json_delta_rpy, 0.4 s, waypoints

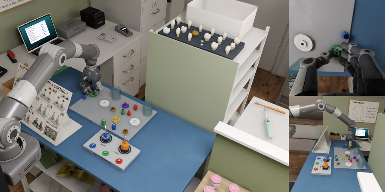R 780 69 40, 0 0 -100, 15 99 0, 22, tips 0 -21 174, 30 19 177, 0 24 178, -30 19 177. Base. Camera -502 -842 1274, 71 31 -63, 44 -90 4

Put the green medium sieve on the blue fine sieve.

{"arm": {"position": {"x": -27.6, "y": -25.1, "z": 44.2}, "grip": 0.04, "thumb": {"thumb_x": 0.0, "thumb_y": 4.5, "thumb_z": -1.8}, "index": {"index_x": 0.0, "index_y": 0.4, "index_z": -0.1}, "middle": {"middle_x": 0.0, "middle_y": -6.0, "middle_z": -1.8}, "ring": {"ring_x": 0.0, "ring_y": 0.4, "ring_z": -0.1}}}
